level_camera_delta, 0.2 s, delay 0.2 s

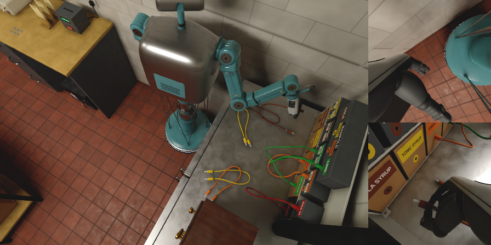R 595 1143 540, 64 75 17, -29 45 -84, 2, tips 18 35 105, 18 60 107, 7 45 63. L -225 1625 972, -27 66 -70, -12 -75 -65, 96, tips 15 12 123, 21 -106 124, 4 -106 125. Base. Camera 2282, -4 92 39, 100 5 0

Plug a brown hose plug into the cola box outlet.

R550530490507525498498t502515492i503487492m500499500 L500500500m500500500 B500500500
